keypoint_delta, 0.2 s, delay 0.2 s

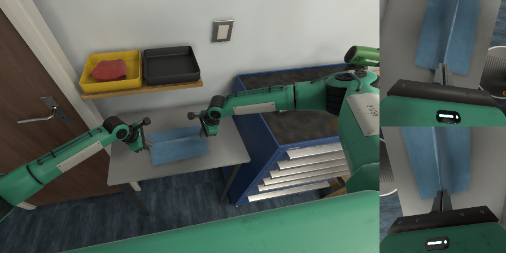R 59 670 488, -24 97 10, -27 -16 95, 4. L -181 670 433, 39 88 26, 27 16 -95, 4. Base. Camera 1519, 0 78 62, 100 0 0

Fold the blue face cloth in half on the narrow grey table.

R517445405495498515500498507 L513445422499500502504500494 B500500500
